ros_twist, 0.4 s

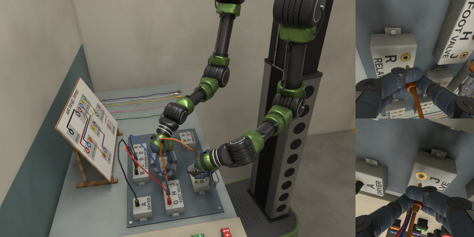R 543 195 93, 12 52 -84, -96 -14 -22, 0, tips 0 -10 144, 12 -2 143, -12 14 147. L 430 242 94, 20 -50 -85, 95 -10 28, 0, tips 0 9 145, 12 0 143, -12 -15 147. Base. Camera 684 942 822, -23 -81 -54, -95 30 -6

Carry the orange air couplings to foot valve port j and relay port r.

right_twist: {linear: {x: 0.000, y: 0.001, z: -0.028}, angular: {x: 0.01, y: 0.01, z: -0.01}}
right_gripper: {position: 0.000}
right_thumb: {thumb_x: 0.000, thumb_y: 0.000, thumb_z: 0.000}
right_index: {index_x: 0.000, index_y: 0.000, index_z: 0.000}
right_middle: {middle_x: 0.000, middle_y: 0.000, middle_z: 0.000}
left_twist: {linear: {x: -0.001, y: -0.001, z: -0.027}, angular: {x: 0.00, y: -0.01, z: 0.00}}
left_gripper: {position: 0.000}
left_thumb: {thumb_x: 0.000, thumb_y: 0.000, thumb_z: 0.000}
left_index: {index_x: 0.000, index_y: 0.000, index_z: 0.000}
left_middle: {middle_x: 0.000, middle_y: 0.000, middle_z: 0.000}
cmd_vel: {linear: {x: 0.000, y: 0.000}, angular: {z: 0.000}}
